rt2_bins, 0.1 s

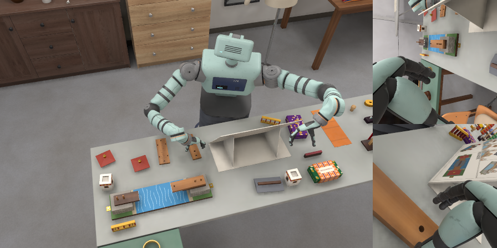R 475 -162 37, 0 0 -100, -39 92 0, 76, tips 12 -5 105, 18 83 105, 3 84 105. L 606 318 334, 53 4 -85, 1 100 6, 81, tips 12 9 104, 18 -87 104, 4 -88 105. Base. Camera 1451 -109 1445, -63 -6 -78, -10 99 0

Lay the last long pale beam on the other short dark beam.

0 128 128 126 128 128 128 14 128 128 128 128 128 128 128 127 128 128 128 128 128 128 128 0 128 128 128 128 128 128 128 128 128 128 128 128
